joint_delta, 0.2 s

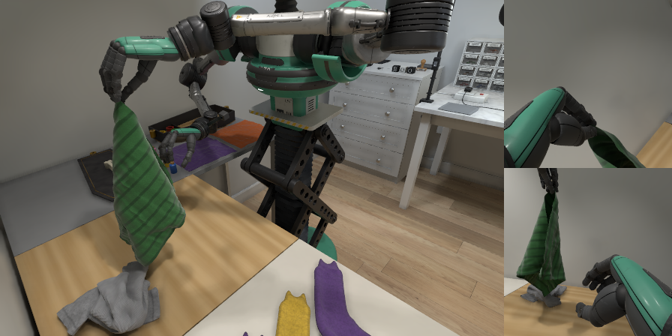R joints 15 61 -64 130 -60 -50 133, 413 -88 933, 63 51 -58, 74 -20 64, 30, tips 15 24 124, 21 69 125, 4 69 125, -13 69 122, -28 72 109. L joints 114 51 -101 114 41 -40 68, 579 59 1195, 52 -25 -82, -74 34 -58, 0, tips 14 -39 126, 20 -51 126, 5 -50 125, -13 -47 122, -28 -49 109. Torso joints 303. Base. Camera 772 616 1330, -59 -63 -50, -71 70 -5

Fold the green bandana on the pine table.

R488441506486510457516500t500500500i500500500m500499499r500500500l500500500 L500500500500500500500501t503478492i500512496m500505498r500499500l500499500 B500500500
